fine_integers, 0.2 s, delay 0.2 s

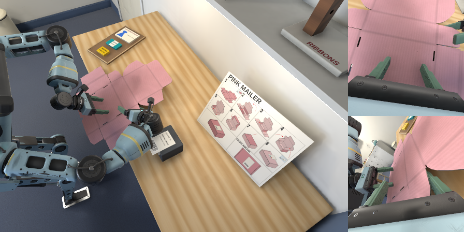R 574 -129 828, -26 88 -39, 83 0 -56, 96. L 464 -33 803, 73 2 -68, 1 -100 -2, 76. Base. Camera 482 -763 1694, 26 48 -84, 88 -47 0
57394,-12929,82763,-16463,-11281,-4066,9568,46440,-3282,80326,-28639,-14,-12399,7647,0,0,0

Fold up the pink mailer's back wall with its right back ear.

57386,-12947,82761,-16461,-11287,-4075,9565,51386,-3191,78918,-27952,26,-13695,7647,7,-1,1
